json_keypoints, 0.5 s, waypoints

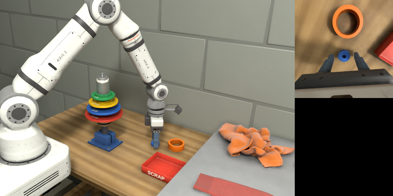R 487 -241 24, 0 0 -100, -80 -60 0, 58. Camera -396 -773 643, 77 50 -38, 55 -83 2
{"arm": {"points": [487.7, -241.6, 144.4, 518.8, -217.9, 24.5, 456.1, -264.5, 24.4]}}

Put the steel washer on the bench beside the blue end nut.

{"arm": {"points": [459.0, -189.2, 318.8, 488.0, -160.2, 198.6, 429.0, -219.1, 199.1]}}
